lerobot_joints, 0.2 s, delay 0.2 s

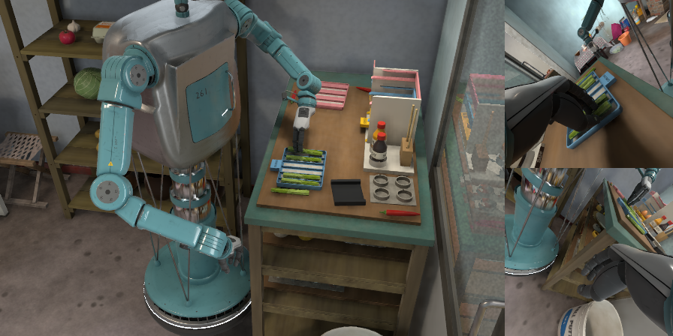R joints 18 39 -37 80 81 -65 -89, 351 -237 708, 0 0 -100, -10 100 0, 19, tips 15 30 124, 24 64 125, 6 64 126. L joints -19 57 -8 118 87 -44 -60, 299 248 830, 8 -17 -98, -39 90 -19, 9, tips 16 -33 124, 24 -57 126, 6 -57 126. Torso joints 348. Base. Camera 1020 -1059 1836, -46 66 -59, 83 56 -3
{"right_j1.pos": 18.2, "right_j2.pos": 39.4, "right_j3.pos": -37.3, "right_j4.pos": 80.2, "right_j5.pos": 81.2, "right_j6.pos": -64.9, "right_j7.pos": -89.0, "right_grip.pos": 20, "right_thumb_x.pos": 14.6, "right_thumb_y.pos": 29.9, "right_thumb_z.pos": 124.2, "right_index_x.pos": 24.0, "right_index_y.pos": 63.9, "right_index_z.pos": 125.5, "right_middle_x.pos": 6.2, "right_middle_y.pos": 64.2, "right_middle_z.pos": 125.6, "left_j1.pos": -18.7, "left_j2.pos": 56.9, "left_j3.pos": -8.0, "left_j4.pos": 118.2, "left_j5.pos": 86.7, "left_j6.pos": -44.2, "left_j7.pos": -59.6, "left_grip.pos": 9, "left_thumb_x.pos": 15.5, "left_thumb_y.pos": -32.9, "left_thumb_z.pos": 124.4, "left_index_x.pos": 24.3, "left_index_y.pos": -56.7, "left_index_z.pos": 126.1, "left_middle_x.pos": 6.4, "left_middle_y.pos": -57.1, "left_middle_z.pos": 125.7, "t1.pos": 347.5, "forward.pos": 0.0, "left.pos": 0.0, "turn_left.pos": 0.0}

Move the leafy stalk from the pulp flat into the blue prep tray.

{"right_j1.pos": 18.2, "right_j2.pos": 39.4, "right_j3.pos": -37.3, "right_j4.pos": 80.3, "right_j5.pos": 81.1, "right_j6.pos": -65.0, "right_j7.pos": -89.0, "right_grip.pos": 20, "right_thumb_x.pos": 14.7, "right_thumb_y.pos": 29.5, "right_thumb_z.pos": 124.4, "right_index_x.pos": 24.0, "right_index_y.pos": 63.7, "right_index_z.pos": 125.4, "right_middle_x.pos": 6.1, "right_middle_y.pos": 64.2, "right_middle_z.pos": 125.6, "left_j1.pos": -21.7, "left_j2.pos": 53.6, "left_j3.pos": -4.7, "left_j4.pos": 114.2, "left_j5.pos": 97.5, "left_j6.pos": -44.4, "left_j7.pos": -73.0, "left_grip.pos": 0, "left_thumb_x.pos": 17.2, "left_thumb_y.pos": -38.6, "left_thumb_z.pos": 123.2, "left_index_x.pos": 23.1, "left_index_y.pos": -51.3, "left_index_z.pos": 124.3, "left_middle_x.pos": 6.3, "left_middle_y.pos": -54.8, "left_middle_z.pos": 124.8, "t1.pos": 347.3, "forward.pos": 0.1, "left.pos": -0.2, "turn_left.pos": 0.0}
